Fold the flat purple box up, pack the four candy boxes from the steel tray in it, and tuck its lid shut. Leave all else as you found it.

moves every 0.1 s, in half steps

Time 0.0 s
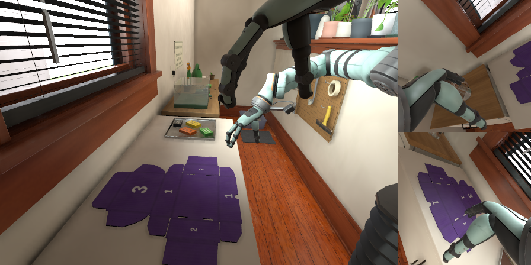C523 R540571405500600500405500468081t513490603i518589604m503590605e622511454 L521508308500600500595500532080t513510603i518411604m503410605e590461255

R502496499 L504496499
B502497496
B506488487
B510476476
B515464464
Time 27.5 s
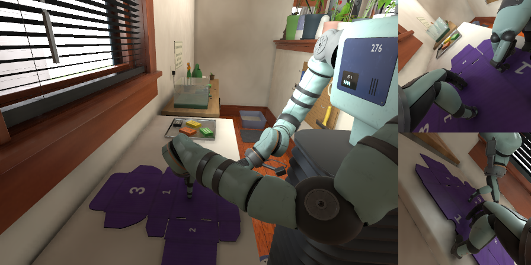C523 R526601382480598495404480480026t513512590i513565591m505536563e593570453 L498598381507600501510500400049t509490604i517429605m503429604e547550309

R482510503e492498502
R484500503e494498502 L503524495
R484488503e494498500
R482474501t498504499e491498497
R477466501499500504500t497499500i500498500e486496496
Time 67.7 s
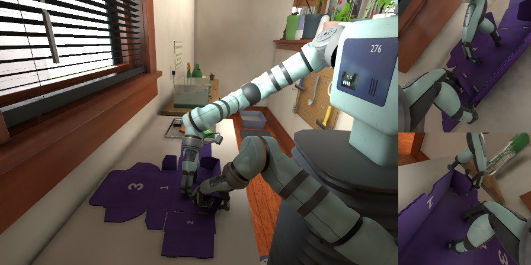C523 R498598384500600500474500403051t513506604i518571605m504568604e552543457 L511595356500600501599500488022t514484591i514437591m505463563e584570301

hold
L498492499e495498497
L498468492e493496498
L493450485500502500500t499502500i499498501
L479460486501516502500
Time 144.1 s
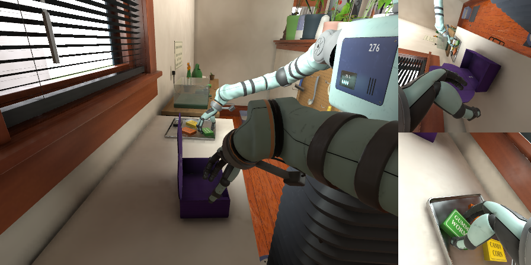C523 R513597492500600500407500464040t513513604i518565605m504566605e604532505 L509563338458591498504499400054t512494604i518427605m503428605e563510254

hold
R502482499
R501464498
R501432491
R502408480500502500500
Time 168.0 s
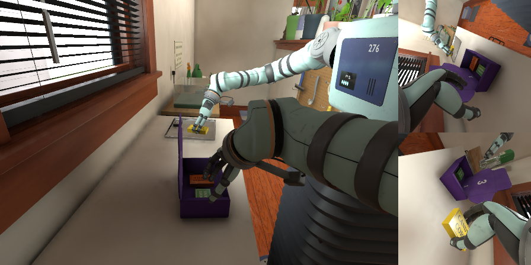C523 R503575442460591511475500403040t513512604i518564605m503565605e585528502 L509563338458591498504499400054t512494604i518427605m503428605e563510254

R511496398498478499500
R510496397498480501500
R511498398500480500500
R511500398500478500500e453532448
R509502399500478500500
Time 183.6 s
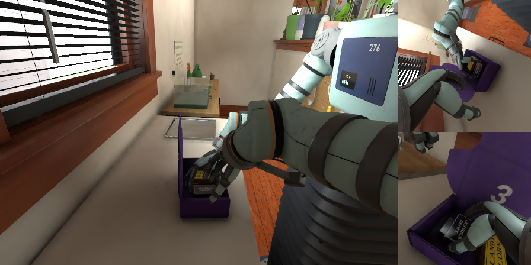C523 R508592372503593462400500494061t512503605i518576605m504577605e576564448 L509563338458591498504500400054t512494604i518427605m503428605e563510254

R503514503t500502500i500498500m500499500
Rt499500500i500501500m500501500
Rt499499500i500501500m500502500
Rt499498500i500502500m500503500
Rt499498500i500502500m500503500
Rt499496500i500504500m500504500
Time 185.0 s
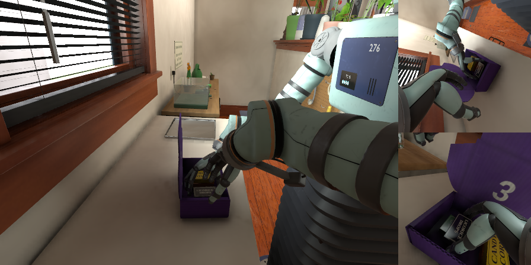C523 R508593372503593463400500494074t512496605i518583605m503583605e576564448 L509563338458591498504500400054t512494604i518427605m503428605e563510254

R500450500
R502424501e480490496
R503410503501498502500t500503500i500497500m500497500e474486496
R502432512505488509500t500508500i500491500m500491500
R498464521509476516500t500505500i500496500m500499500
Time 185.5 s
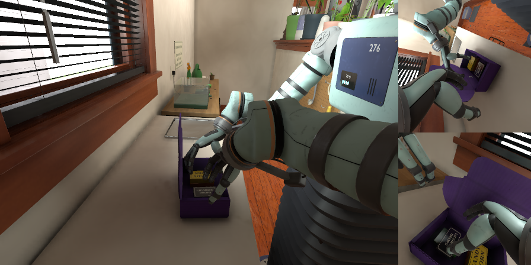C523 R508575374500594465401496488064t513501605i518578605m503578605e572562449 L509563338458591498504500400054t512494604i518427605m503428605e563510254

R498478528510470520500t500505500i500497500m500498500
R501480529510468520500t500501500i500498500m500498500
R500480527510468520500t500504500i500495500m500495500
R500480527510468518500t500504500i500495500m500495500
R500480527510470518500t500504500i500496500m500495500
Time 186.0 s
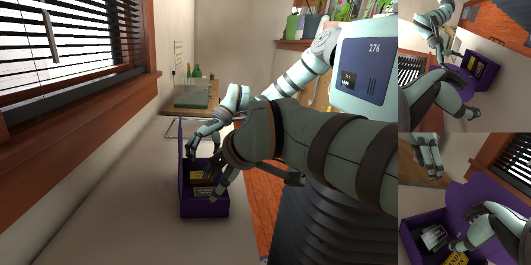C523 R507571381492596474411481458055t513506605i518573605m504574605e569556462 L509563338458591498504500400054t512494604i518427605m503428605e563510254

R498480528510470520500t500502500m500499500
R500480527510468520500t500506500i500495500m500498500
R500480527510468520500t500501500i500499500
R500480527510470520500t500504500i500497500m500497500
R501482529510470520500t500499500i500502500m500499500
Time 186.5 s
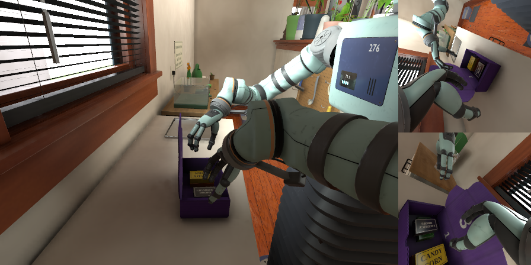C523 R506566389480596479432472432048t513510605i518569605m504571605e567547474 L509563338458591498504500400054t512494604i518427605m503428605e563510254

R499480530510468520500
R498480528510468518500t500498500
R500482527510470518500
R500482527510470520500 L502496501t500499500i500501500
R501480529510470520500 L499488511501506504500t501494500i500504500m500502500
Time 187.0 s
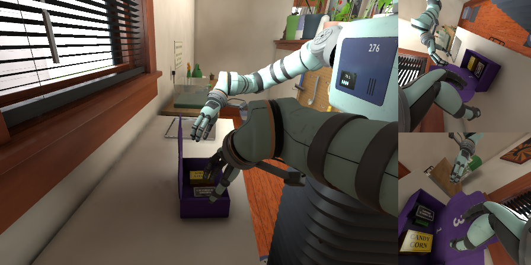C523 R505561396469593481461469413050t513508605i518571605m504571605e566536485 L509563338457590498503500400053t512493604i518428605m503428605e563510254

R501480529510468520500 L496480522502514508500t500498500i500502500
R500482527510468520500 L496476526503516510500
R498482528510470520500 L495476525502516512500
R498480528512470519500 L493476525502516512500t500501500
R498482528512468519500 L491478526503516510500
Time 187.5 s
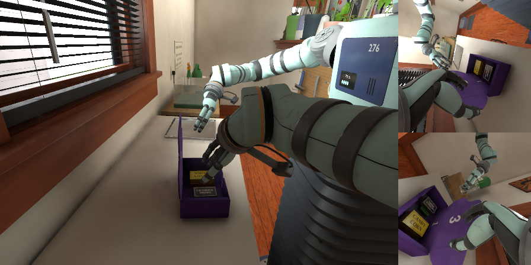C523 R504557404457588480494475403050t513508605i518571605m504571605e566524493 L507557345449586507488501401049t512492604i518430605m504429605e560510256

R494484527510468520500 L491480526503516510500
R489484526510468520500 L489484524503516510500
R483488520510468520500 L482488522503516510500
R476494511510468520500 L477492522504516511500
R473500502512470519500 L476500518504516511500
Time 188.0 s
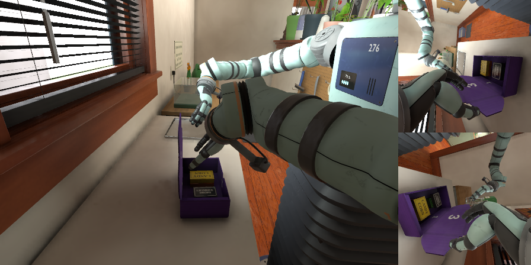C523 R499554409449582474524484404050t513508605i518571605m504571605e565522493 L502554352444581517474502403050t512492604i518430605m504429605e555512260

R473504494513470521500 L473504515503516510500
R472508492511470522500 L472506513503516510500
R475506493510472518500 L474506510501514510500
R486502496507482510500 L485504507500508506500
hold
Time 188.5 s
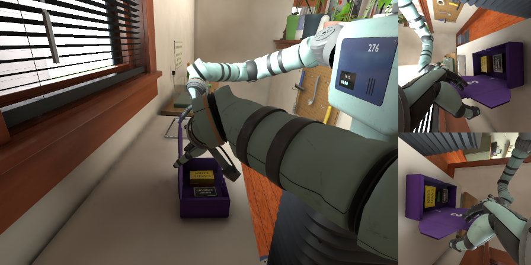C523 R492556407444576468549499413050t513508605i518571605m504571605e559524487 L495556355441576526462501408050t512492604i518430605m504429605e552516264

R504496501501500502500 L504496501501500502500
R504496501
R502500499 L502500499
R498514499 L496512501
R495528497 L491526505
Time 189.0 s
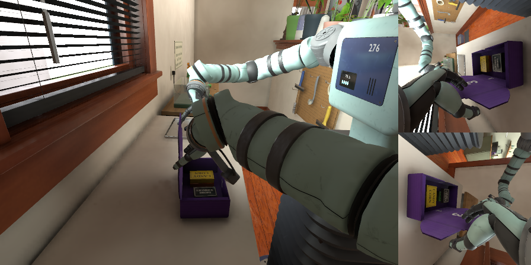C523 R491558407443576468549499413050t513508605i518571605m504571605e559525486 L494558355440576526462501408050t512492604i518430605m504429605e552517264

R493532496501502502500 L492532507
R494530495501504502500i500499500 L494530506
R501516498500510500500 L499516504498490501500
R508502500500520500500t500501500 L507504502498480501500
R511498501502524499500 L511498501500476500500t501499500
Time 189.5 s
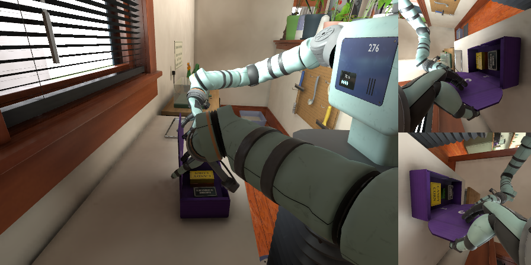C523 R491564406440576475539500408050t511508605i518570605m504571605e560528485 L494564356438576519470500404050t511492604i518430605m504429605e552521266

R510498499502524499500t502509500i500494500m500497500 L509498503500476500500i500502500m500503500
R508498498499524498500t502520497i500487499m500493499 L507498504499476498500t502491500i500506500
R508498498499524498500t504530493i499481497m500489498 L507498502499476498500t503480498i500512499m500506499
R508498498499524498500t503527493i499484497 L507498502499476498500t504469494i499518497m500510499
R508498498501524498500t503515496i500493498m500494499 L507500504501476498500t504469491i499517496m499511498
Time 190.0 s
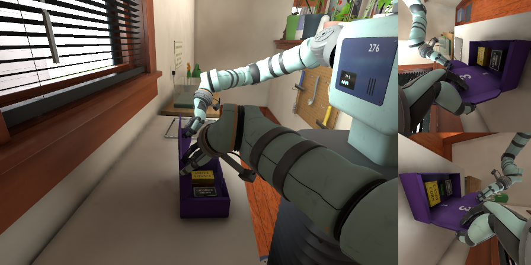C523 R493564407437577489518500402015t513530601i517551603m504563603e562527488 L495564356437577505492500400023t512475603i517444604m504434604e553526267

R509498495501524496500t501503499i500502500m500498500 L507498504501476498500t503477493i500514497m499512498
R508498493501524496500t500492502i501509502m500501501 L508498506499474498500t502488496i500506499
R508498493501524498500t500486503i500512503m499502502 L506496506499474498500t501498500i500498501m500504500
R506498494499524498500i500507502m499500502 L506496506501476496500t500509503i500490503m500499502
R507498496499524498500t501491502i500503501m499500502 L507498508501476496500t500516504i501487503m500496502
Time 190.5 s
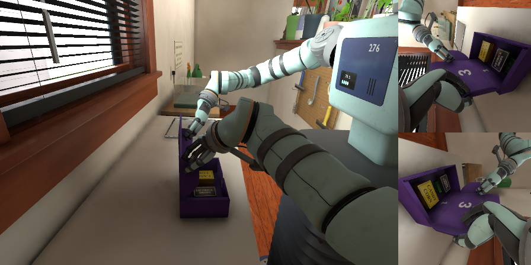C523 R494564406439579503495500400032t511517604i517562605m504561604e563530487 L497564357440579491515500401014t512472602i517447604m504443604e554533271

R505500496499524498500t502499501i500498500m500500501 L507498508501478498500t500513503i501491502m500497502
R505500496499522496500t502506500 L506498506499480498500t501510502m500497502
R505498494501520496500t503516497i500493498m500498499 L506500505499480498500t501503501i500501501m500500502
R505500494502516499500t504526493i500486496m500494498 L506500505499482498500t501493499i500501500m500499500
R506500494501512502500t505532488i500481494m500491497 L506498505500486500500t502484497i500505499m500502499
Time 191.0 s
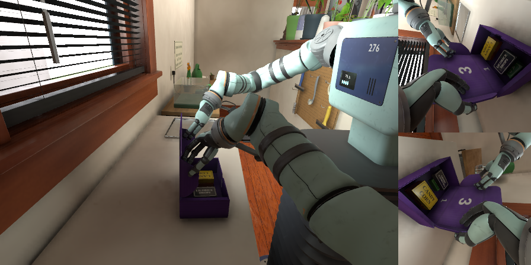C523 R495565405442580514477501403013t513529602i517551603m504557604e563535483 L498564358444580480533500406027t512481605i518442605m504441605e554539276

R506498494501512504500 L506498505499490502500t503474493i499511497m500505498
R508498493501510504500t502517492m500493498 L507498504499492504500t504467487i499518494m500509497
R511496495501498504500t502516492i499490496m500494499 L510498505499502504500t504472487m500508497
R512496498502488506500t502517492i499487495m500494500 L512498505497512505500t503482491m500507498
R510498499502484506500t502518491i499486494 L511496503498516507500t503483491i500512495m500505498
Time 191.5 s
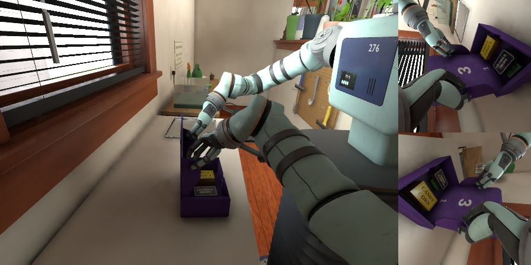C523 R497565405439578515477500403000t514537600i518547603m504550603e565537483 L499565359440578480532500405000t514462600i517452602m504449603e554541277

R510498499500482506500t501513494i499489496m500497500 L509496501498518507500t502485493i500512496m500504500
R508498500495478506500t501513494 L508498500504522505500t501489495i500508497m500502500
R507500502491474505500t501512495i499490496m500499499 L508498500508526506500i499508497
R505498503489472505500t501514495i500489496m500498500 L506498498510528505500t501486494i499510496m500502499
R505498503489474505500 L503498497510526505500
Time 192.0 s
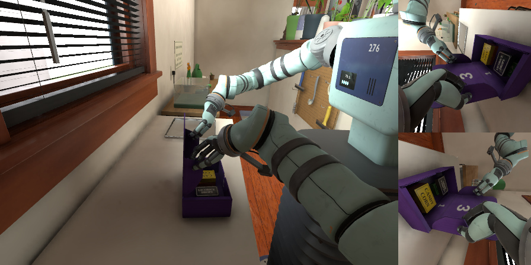C523 R498565404434575497498494400000t514537601i518547603m504549603e567532489 L501565359434575496512506401000t514462601i518452603m504451603e557536270

R503498503492484502500t502517492i499487494m500497499 L504496499507516504500t500486494m500502500
R502498501498494501500t502520489i498484492m500497498 Lt500484492i499513494
Rt502522487i499482491m500496498 Lt501481490i499515493m500504499
Lt501479488i499517492m500505498
Rt502523487i497481490m500495498
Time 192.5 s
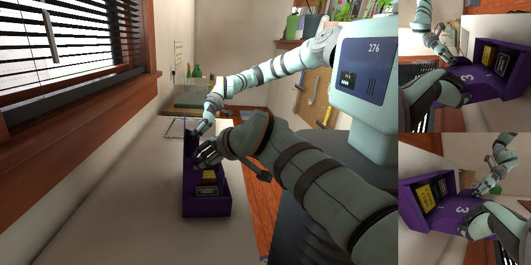C523 R498565405433574490505491401000t514538601i517547604m503548603e567530491 L501565359433574503505509401000t514462601i518452604m504452603e559534267

Lt501478488i499518492m500505498
hold
hold
hold
hold
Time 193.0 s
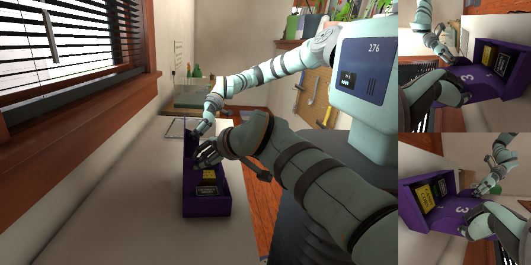C523 R498565405433574490505491401000t514538601i518547604m503548603e567530491 L501565359433574503505509401000t515461602i518452604m503452603e559534267

R517506501500500513500 L516506504498498513500
R534514502500500527500 L533514507498494528500
R545524503499502532500 L544522506497494532500
R543530504497504532500 L544528506497496532500i499519490
R540538502497504532500i498480489m501496499 L539534505499496532500
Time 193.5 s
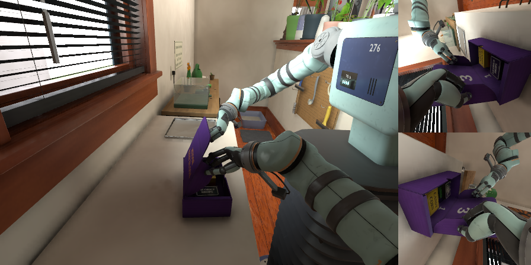C523 R506569405419558490506491401000t514538601i518547604m503548603e582542492 L508569360418557500506509401000t514461602i517452604m503452603e572548269

R536542502500504534500 L537540503499496532500
R530546501500504534500 L530542503497496532500
R525544501499504530500t502517491i498485493m500497499 L524540503497496530500
R515530500499502517500t501506498i499495498m500499500 L515526502498498520500
R504512501500502506500t500499500i500501500m499500500 L507510502
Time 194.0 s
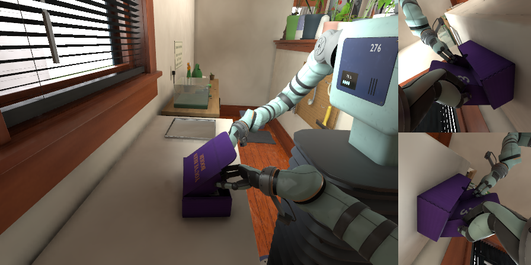C523 R513578406406534490507491401000t513537602i517547604m504548604e601556485 L515578360406534497506509401000t514462602i516452604m503453603e593560275

R500502500i501501500m500501500
Rt501499500i501502500m500502500
Rt501499500i500503500m500503500
Rt501493500i500506500m500506500
Rt501490501i500505501 Lt501478487m501503499
